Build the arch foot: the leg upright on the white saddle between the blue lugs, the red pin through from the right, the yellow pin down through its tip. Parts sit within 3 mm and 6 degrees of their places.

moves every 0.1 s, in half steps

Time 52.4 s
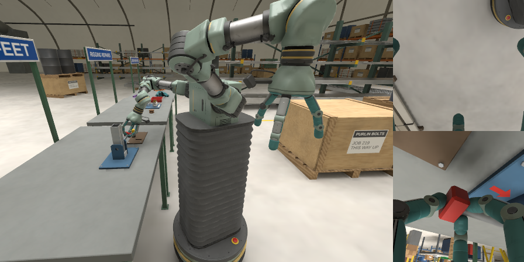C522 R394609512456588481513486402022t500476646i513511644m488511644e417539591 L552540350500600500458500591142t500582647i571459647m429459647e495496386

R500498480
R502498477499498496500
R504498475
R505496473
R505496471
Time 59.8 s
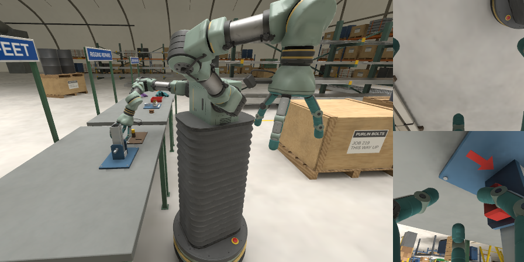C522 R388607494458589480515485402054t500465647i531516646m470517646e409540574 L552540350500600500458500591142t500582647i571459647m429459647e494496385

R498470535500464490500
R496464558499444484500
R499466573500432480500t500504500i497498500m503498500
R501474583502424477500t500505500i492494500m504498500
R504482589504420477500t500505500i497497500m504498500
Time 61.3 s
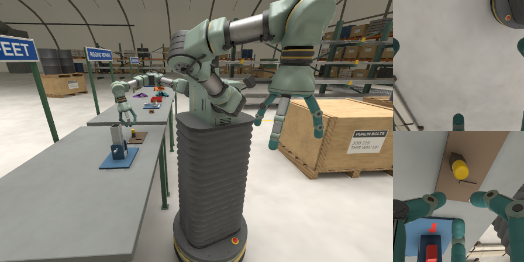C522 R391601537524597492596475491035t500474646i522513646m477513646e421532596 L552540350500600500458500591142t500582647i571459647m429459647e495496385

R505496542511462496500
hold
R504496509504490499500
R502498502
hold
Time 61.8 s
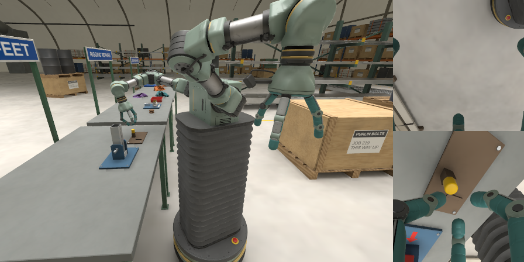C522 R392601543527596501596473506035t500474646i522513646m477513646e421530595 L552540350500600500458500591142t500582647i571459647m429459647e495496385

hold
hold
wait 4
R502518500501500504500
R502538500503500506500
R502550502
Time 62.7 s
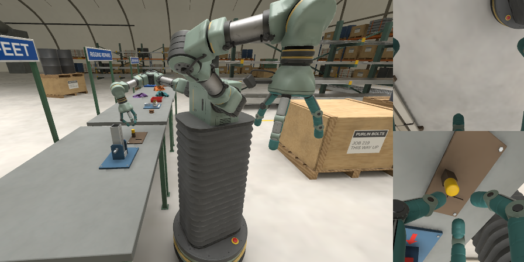C522 R392603543525597502597475506035t500474646i522513646m477513646e420531595 L552540350500600500458500591142t500582647i571459647m429459647e495496385

R502550502
R502546502
R502540500t500504500i497498500m503498500
R502528500t500505500i496498500m504498500
R502516500i496498500
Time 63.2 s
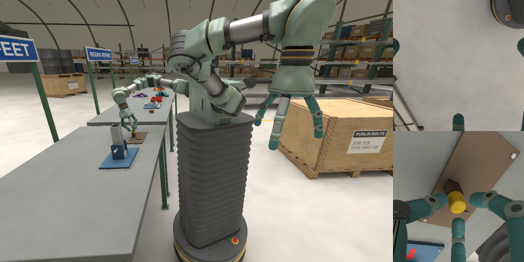C522 R392612543524597503597475506030t500477646i520511646m479512646e419535594 L552540350500600500458500591142t500582647i571459647m429459647e495496385

Rt500505500i496498500m504498500
Rt500505500i496498500m504498500
Rt500505500i496498500m504498500
Rt500505500i496498500m504498500
R502498502t500499500i500499500m504498500
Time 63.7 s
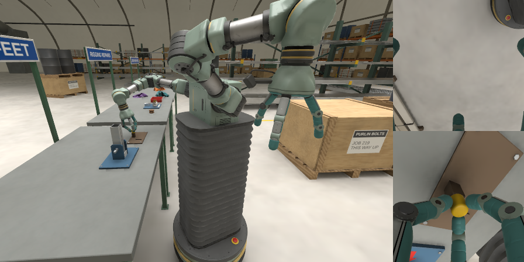C522 R391613543524597503597476506020t500483647i516509647m484509647e419535594 L552540350500600500458500591142t500582647i571459647m429459647e495496385

Rt500503498i496498498m503498498
Rt500507497i491495496m507496496
Rt500508497i490495495m507496496
hold
Ri492495496m508496496
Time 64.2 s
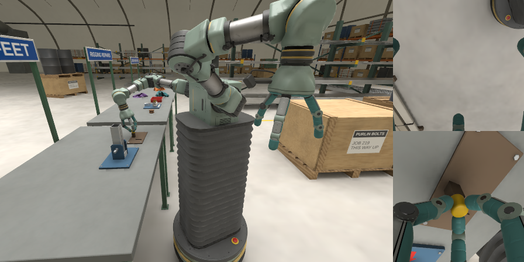C522 R391613543524597503597476506018t500484646i515509646m485509646e419535594 L552540350500600500458500591142t500582647i571459647m429459647e495496385

hold
hold
hold
R502494500
R502476500500494500500
R502456500502488502500
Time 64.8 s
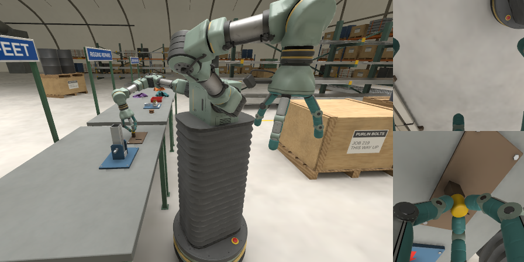C522 R391613543524597503597476506018t500484646i515509646m485509646e419535594 L552540350500600500458500591142t500582647i571459647m429459647e495496385

R504436497502480502500
R508428488500474500500
R523434459500466500500
R541448425500458500500
R556464394500454500500
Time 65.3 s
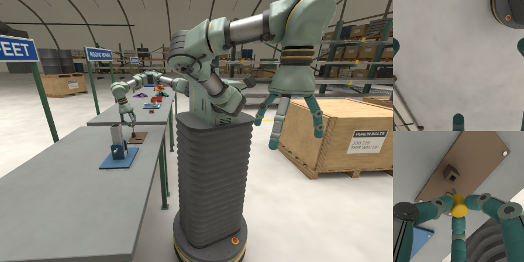C522 R394601538523597507594476523018t500484646i515509646m485509646e419529591 L552540350500600500458500591142t500582647i571459647m429459647e495496385

R563474377500452500500
R568478370500452500500e459472394
R570480368498450500500e461474383
R570480368498450500500e466474376
R572482367498450498500
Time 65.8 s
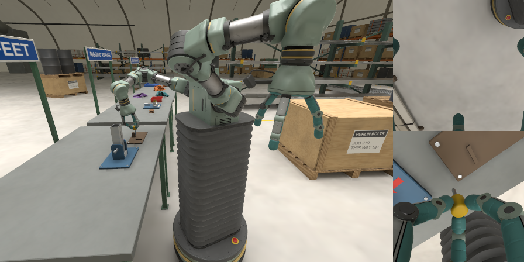C522 R405597514519597514582477552018t500484646i515509646m485509646e411523572 L552540350500600500458500591142t500582647i571459647m429459647e494496385

R570482368498452498500
R570482368498452498500
R570482370498452500500
R568482370498450500500
R559484365498450500500
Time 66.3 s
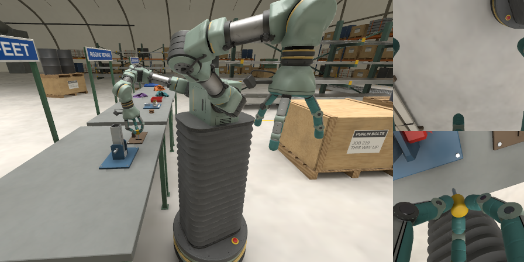C522 R418594488513597519561477576018t500484646i515509646m485509646e408520546 L552540350500600500458500591142t500582647i571459647m429459647e495496385

R542486362500448498500
R514488361500448498500
R484492365498448498500
R456496378498448500500
R435496400498450500500i491494495m507495496
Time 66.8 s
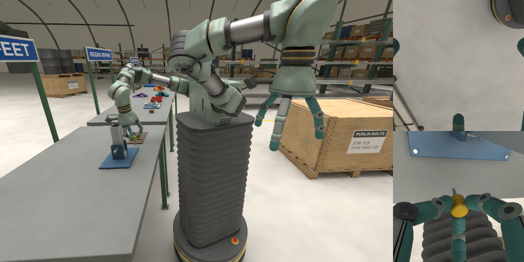C522 R420592462507597523531476592018t500484646i515509646m485509646e413518517 L552540349500600500458500591142t500582647i571459647m429459647e495496385

R424496437498452500500t500508496i490494494m509494495
R418496474498458500500t500509496i489493494m510494495
R420496508498462500500t500510495i489493494
R424496528498468500500
R431498537498472500500
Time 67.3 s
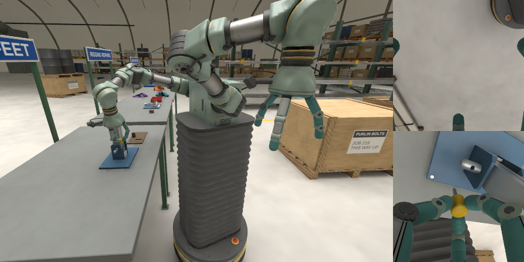C522 R405592455501597523505477597017t500484646i514508646m485508646e416518510 L552540350500600500458500591142t500582647i571459647m429459647e494496386

R441498535498476500500
R460498526
hold
hold
hold
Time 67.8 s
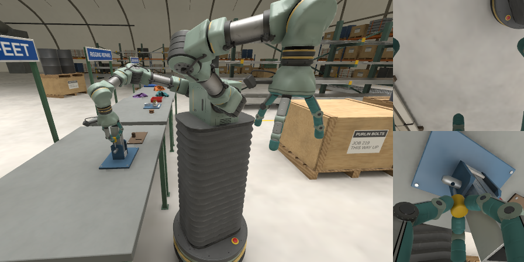C522 R397592459499597523494477597017t500484646i514508646m485508646e415518513 L552540350500600500458500591142t500582647i571459647m429459647e495496385

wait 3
R501496506
hold
R501496506
hold
hold
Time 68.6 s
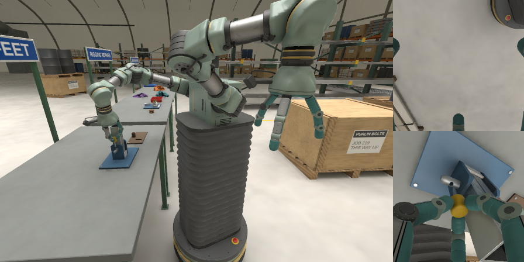C522 R397592460499597523494477597017t500484646i514508646m485508646e415518513 L552540350500600500458500591142t500582647i571459647m429459647e495496386

R501500504494498501500
R501502506490498502500
R501508506
R501512504
R501516504
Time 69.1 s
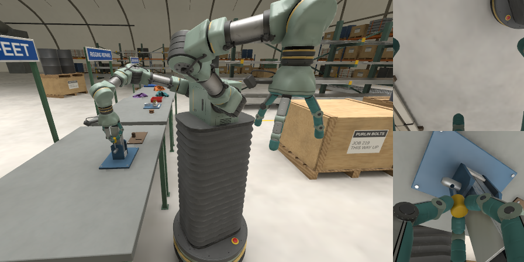C522 R396594460498598519494481598017t500484646i514508646m485508646e414519516 L552540350500600500458500591142t500582647i571459647m429459647e495496386

R502518502
R502518502
R503520504
R501520504
R501520504
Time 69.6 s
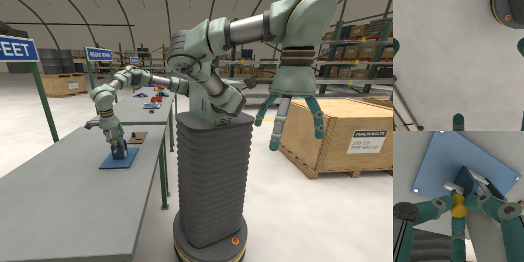C522 R397598460498598519494481598017t500484646i514508646m485508646e413521516 L552540350500600500458500591142t500582647i571459647m429459647e495496385

R501522504
R503524504
R503526504
R503524504
R501516504
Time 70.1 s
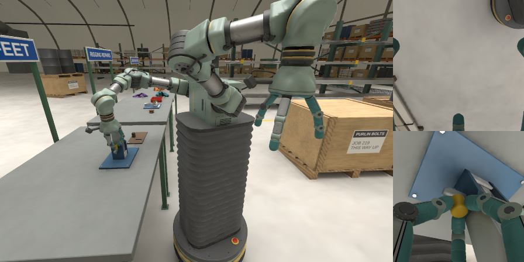C522 R397602460498598519494481598017t500484646i514508646m485508646e412524516 L552540350500600500458500591142t500582647i571459647m429459647e495496385

hold
hold
R501500504
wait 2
Rt500505498i495497498m506497498
R501496504t500499500i499500500m501500500
Rt500499500i501501500m499501500
Rt500498500i502502500m497502500
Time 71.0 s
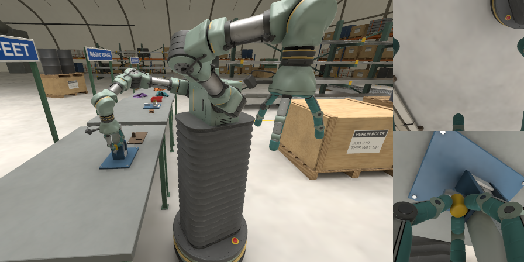C522 R396603460498598519494481598019t500483647i515508646m484508646e412525515 L552540350500600500458500591142t500582647i571459647m429459647e495496386

Rt500498500i503502500m497502500
R503494504
R502472500m498502500
R505446493t500496499i504504500m496504500
R516418477t500488500i512509501m487510501
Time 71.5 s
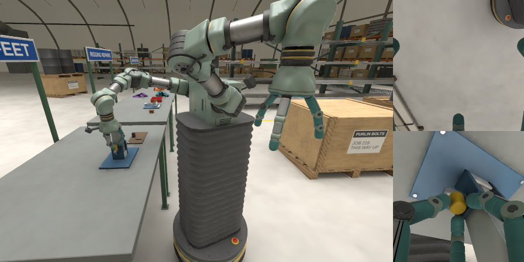C522 R396601459498598519494481598026t500479647i518510646m481510646e413523515 L552540350500600500458500591142t500582647i571459647m429459647e495496386

R529402460t500480500i518511501m482511501
R547394443t500475501i522513501m478513501
R559392431t500473500i523513500m477513500
R568392425m484509500
R568396425
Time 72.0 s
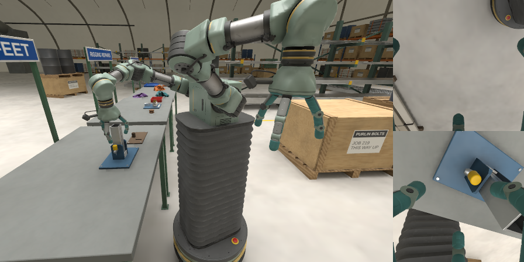C522 R404582448498598519494481598092t500445647i546527647m453527647e420512506 L552540350500600500458500591142t500582647i571459647m429459647e495496385

R560410436
R548428451i502501500
R531454470
hold
hold
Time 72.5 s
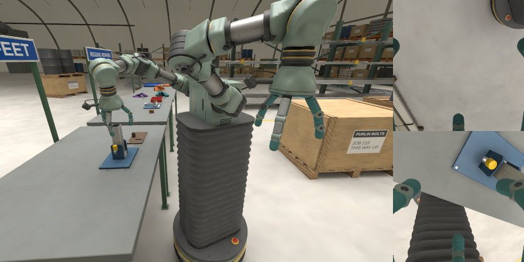C522 R413569439498598519494481598100t500442647i550529647m450529647e429506497 L552540350500600500458500591142t500582647i571459647m429459647e494496386

hold
hold
hold
hold
hold
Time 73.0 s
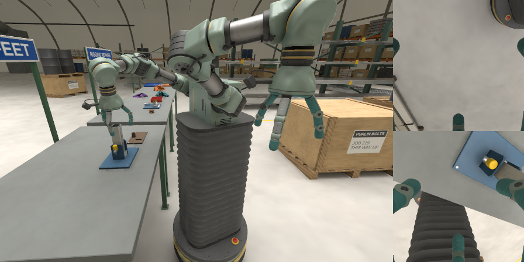C522 R413569438498598519494481598100t500442647i550529647m450529647e429506497 L552540350500600500458500591142t500582647i571459647m429459647e494496386

hold
hold
hold
hold
hold
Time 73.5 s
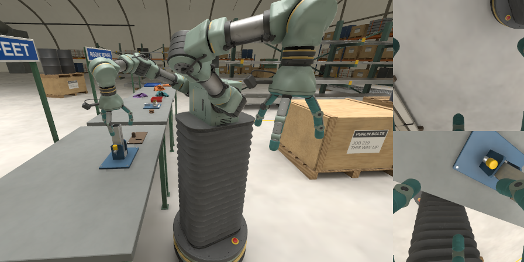C522 R413569438498598519494481598100t500442647i550529647m450529647e429506497 L552540350500600500458500591142t500582647i571459647m429459647e494496386

done
